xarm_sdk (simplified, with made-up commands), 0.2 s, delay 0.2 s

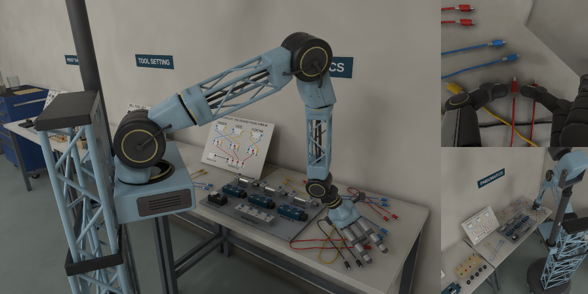R 784 -49 14, 54 -25 -81, -26 -96 12, 21, tips 0 -24 158, 30 125 157, 0 21 160, -30 125 157. Camera 58 -880 795, 23 90 -37, 96 -27 -6
arm.set_servo_cartesian([783.5, -49.1, 13.5, 171.4, -35.3, -9.9])
arm.set_gripper_position(118)
arm.move_thumb(0.0, -23.7, 157.5)
arm.move_index(30.3, 124.9, 156.6)
arm.move_middle(0.0, 20.7, 159.9)
arm.move_ring(-30.3, 124.9, 156.6)

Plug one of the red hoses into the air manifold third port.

arm.set_servo_cartesian([783.6, -49.0, 9.4, 171.4, -35.3, -9.9])
arm.set_gripper_position(119)
arm.move_thumb(0.0, -23.3, 157.3)
arm.move_index(30.3, 124.6, 156.0)
arm.move_middle(0.0, 21.6, 160.3)
arm.move_ring(-30.3, 124.6, 156.0)
